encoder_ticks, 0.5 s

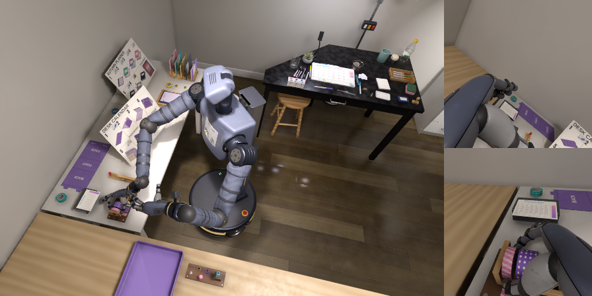R joints 68 8 -99 67 15 -63 147, 697 12 820, 48 41 -77, 69 -72 5, 76, tips 15 16 125, 21 78 126, 4 136 115, -16 130 109, -36 118 91. L joints 36 23 13 114 75 -86 55, 531 188 1184, 2 -95 -31, -100 -1 -4, 96, tips 15 12 123, 21 -106 124, 4 -106 125, -13 -107 122, -28 -104 102. Torso joints 692. Base. Camera 547 785 2264, -31 -49 -81, -87 49 4
2819,2140,920,2806,2219,1327,3720,76,15,16,125,21,78,126,4,136,115,-16,130,109,-36,118,91,2458,2313,2190,3340,2905,1070,2678,96,15,12,123,21,-106,124,4,-106,125,-13,-107,122,-28,-104,102,692,0,0,2048

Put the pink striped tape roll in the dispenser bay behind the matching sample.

2820,2140,919,2807,2219,1327,3721,94,17,12,124,21,94,125,4,148,107,-17,141,101,-39,124,84,2458,2314,2190,3340,2905,1070,2678,96,15,12,123,21,-106,124,4,-106,125,-13,-107,122,-28,-104,102,692,0,0,2048
